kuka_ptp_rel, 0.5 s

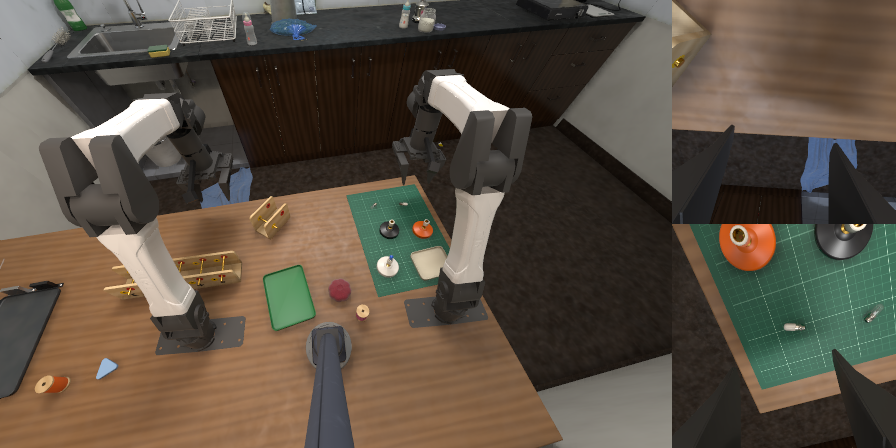R joints 1 30 69 86 89 0, 399 -293 118, -8 1 -100, -1 100 1, 73. L joints 1 21 82 73 88 -2, 399 290 107, 6 -4 -100, 6 100 -4, 75. Camera -88 -7 634, 57 -6 -82, -10 -100 0

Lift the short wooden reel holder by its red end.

R: PTP_REL {A1 11.78, A2 -12.07, A3 14.50, A4 -8.63, A5 5.09, A6 -8.70}
R: GRIP(41.9)
L: PTP_REL {A1 11.69, A2 0.01, A3 -2.74, A4 2.82, A5 1.28, A6 -3.33}
